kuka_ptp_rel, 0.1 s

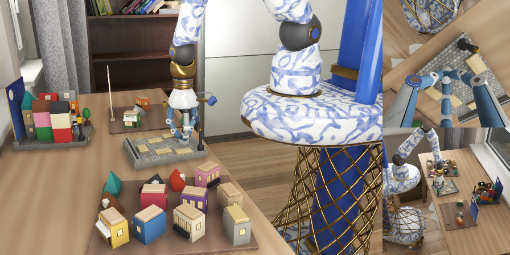R joints -15 40 -33 133 61 24 -96, 377 -82 48, 0 0 -100, 90 43 0, 16, tips 0 -15 147, 14 8 147, -14 8 147. Torso joints 530. Base. Camera 617 835 447, -26 -89 -37, -96 28 -1

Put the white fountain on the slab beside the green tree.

GRIP(17.2)
SET_thumb({thumb_x 0.0, thumb_y -5.8, thumb_z -0.4})
SET_index({index_x 5.0, index_y 3.0, index_z 0.3})
SET_middle({middle_x -5.6, middle_y 3.0, middle_z 0.3})
